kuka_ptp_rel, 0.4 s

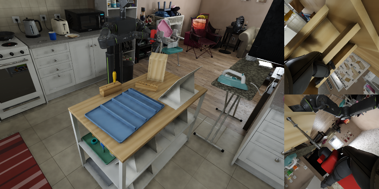R joints 74 49 -68 116 71 -20 -81, 559 -23 1211, 92 39 -5, -40 91 -12, 30, tips 9 -1 106, 22 45 100, 4 38 100, -12 40 99, -25 49 90. L joints 51 32 -88 93 -45 -47 14, 617 71 935, 95 30 0, -30 95 11, 0, tips 17 -64 75, 20 -50 101, 5 -30 74, -9 -21 60, -24 -89 85. Torso joints 771. Base. Camera 1511 -1262 1646, -54 62 -57, 72 69 7

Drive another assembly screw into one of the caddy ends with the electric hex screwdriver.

R: PTP_REL {A1 -0.13, A2 -0.03, A3 -0.16, A4 -0.10, A5 -0.10, A6 0.22, A7 -0.09}
R: GRIP(14.7)
L: PTP_REL {A1 -0.05, A2 -0.29, A3 0.10, A4 -0.22, A5 0.22, A6 -0.48, A7 -0.29}
